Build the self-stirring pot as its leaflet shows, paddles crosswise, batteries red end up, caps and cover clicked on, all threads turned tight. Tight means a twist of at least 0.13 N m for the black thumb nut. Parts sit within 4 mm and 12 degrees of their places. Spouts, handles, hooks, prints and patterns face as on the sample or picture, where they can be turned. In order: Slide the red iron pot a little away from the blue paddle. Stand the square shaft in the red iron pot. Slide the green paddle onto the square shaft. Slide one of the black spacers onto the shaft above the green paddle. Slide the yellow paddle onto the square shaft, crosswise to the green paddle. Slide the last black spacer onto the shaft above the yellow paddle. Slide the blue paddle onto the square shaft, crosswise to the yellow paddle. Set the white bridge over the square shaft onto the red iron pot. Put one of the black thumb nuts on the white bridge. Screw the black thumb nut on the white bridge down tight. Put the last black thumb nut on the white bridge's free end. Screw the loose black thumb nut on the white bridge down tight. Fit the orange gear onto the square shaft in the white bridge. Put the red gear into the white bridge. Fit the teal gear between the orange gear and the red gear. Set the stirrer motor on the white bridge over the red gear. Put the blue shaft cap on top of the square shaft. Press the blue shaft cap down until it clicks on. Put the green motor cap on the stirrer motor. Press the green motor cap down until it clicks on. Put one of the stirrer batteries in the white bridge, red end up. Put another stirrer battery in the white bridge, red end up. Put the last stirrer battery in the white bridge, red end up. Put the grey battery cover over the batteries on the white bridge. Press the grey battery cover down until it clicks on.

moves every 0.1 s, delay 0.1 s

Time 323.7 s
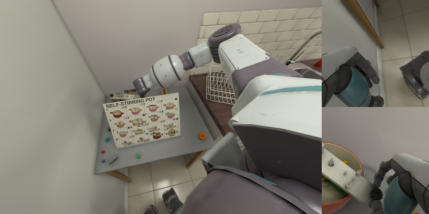C551 R467662406500600505495495600013t517534633i536579635m509556587e568551373 L449744204527589464553455428030t521467653i530417654m506417655e478627110 E464551

Rt500507500i500494499
Rt504508499i496492498
Rt505507499i496493498
Rt505504499i496495498
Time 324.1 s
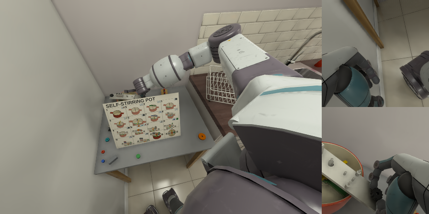C551 R467662406500600505495495600003t511541633i540572634m509556587e568551373 L449744204527589464553455428030t521467653i530417654m506417655e478627110 E464551

Rt506503499i496496498
Rt506502499i495497498
Rt507502498i494497498
Rt508502498i494497498
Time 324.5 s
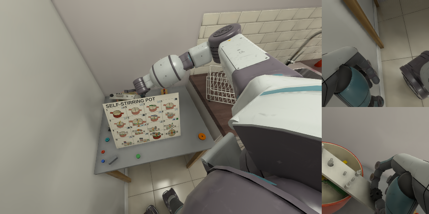C551 R467662406500600505495495600004t514540633i538573635m509556587e568551373 L449744204527589464553455428030t521467653i530417654m506417655e478627110 E464551

Rt509503498i494497498
Rt509504498i495496497
Ri496495497
Rt505504498
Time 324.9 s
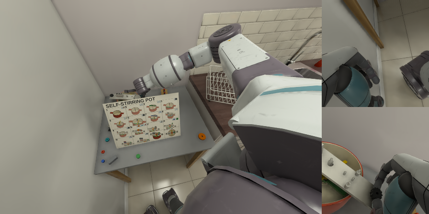C551 R467662406500600505495495600009t522537633i530576635m509556587e568551373 L449744204527589464553455428030t521467653i530417654m506417655e478627110 E464551

Rt502502498i499497498
Rt502499499i500502499
Rt501497500i500505500
hold
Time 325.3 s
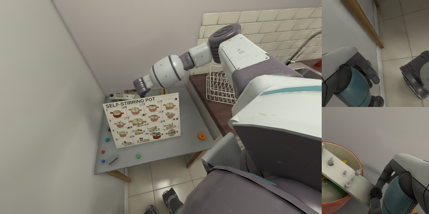C551 R467662406500600505495495600010t525536633i527578634m509556587e568551373 L449744204527589464553455428030t521467653i530417654m506417655e478627110 E464551

Ri500502500
hold
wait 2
Rt499500500i499501500m500499503
Ri499502501m500499505
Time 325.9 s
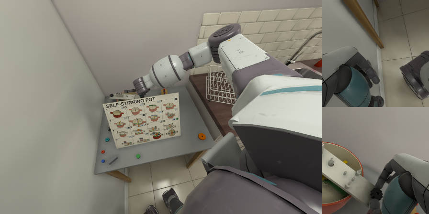C551 R467662406500600505495495600015t526533633i527581634m509556587e568551373 L449744204527589464553455428030t521467653i530417654m506417655e478627110 E464551

Rt499500500i499502501m500499505
Rt499504500i500497501
Rt499505500i500495500
Rt499502500i500495500
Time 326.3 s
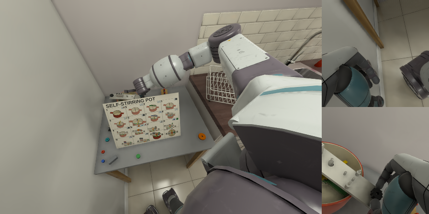C551 R467662406500600505495495600012t524535633i526581636m509555593e568551373 L449744204527589464553455428030t521467653i530417654m506417655e478627110 E464551

Rt500498500i501495500
Rt500499500i500499500
Rt500502499i500498499m500500498
Rt500505498i500498498m500499496
